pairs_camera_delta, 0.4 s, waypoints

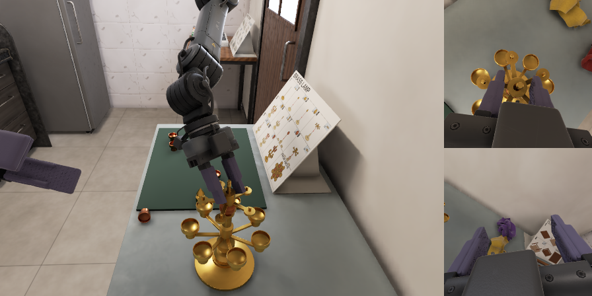R -172 19 266, 97 23 3, 10 -32 -94, 94. L 14 87 543, 38 93 1, -78 32 -54, 38. Base. Camera 597, 3 -84 -55

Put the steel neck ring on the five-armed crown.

R: position x=+0 y=+0 z=+0 rotation rx=+0.0 ry=+0.0 rz=-0.1 | L: position x=-26 y=-87 z=+121 rotation rx=+0.0 ry=+4.5 rz=+2.8 grip=+4 | base forward=+0 left=+0 turn_left=+0.0
